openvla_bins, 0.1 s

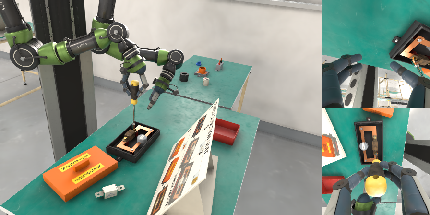R -109 -63 1033, -7 87 50, -92 -25 31, 22, tips 0 -21 145, 12 16 146, -12 20 145. L -49 -17 1211, -45 74 50, -18 48 -86, 60, tips 0 39 137, 12 -38 139, -12 -38 139. Base. Camera 685, 6 -87 -49

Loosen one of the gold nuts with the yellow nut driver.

128 127 127 127 146 139 15 128 128 128 128 128 128 128 128 128 128 128 128 128 128 128 120 128 128 128 128 128 128 128 128 128 128 128 128
